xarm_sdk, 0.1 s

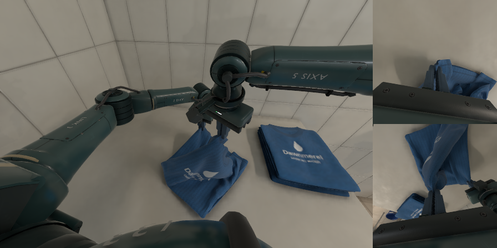R 412 11 1068, 22 -8 -97, 50 87 4, 3. L 611 107 897, 17 -4 -99, -23 -97 0, 6. Base. Head 18 40. Camera 110 26 1341, 73 24 -64, 31 -95 0
right.set_servo_cartesian([411.6, 11.5, 1068.3, 177.8, 13.2, 149.7])
right.set_gripper_position(27)
left.set_servo_cartesian([611.3, 107.1, 897.0, 179.9, -9.9, -13.4])
left.set_gripper_position(47)
base.move(0.0, 0.0, 0.0)
head.move(17.9, 40.0)

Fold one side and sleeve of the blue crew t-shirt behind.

right.set_servo_cartesian([417.1, 0.7, 1079.3, 177.0, 13.9, 147.5])
right.set_gripper_position(12)
left.set_servo_cartesian([604.5, 114.3, 920.0, 180.0, -11.0, -8.9])
left.set_gripper_position(57)
base.move(-0.1, -0.2, 0.0)
head.move(17.8, 40.1)
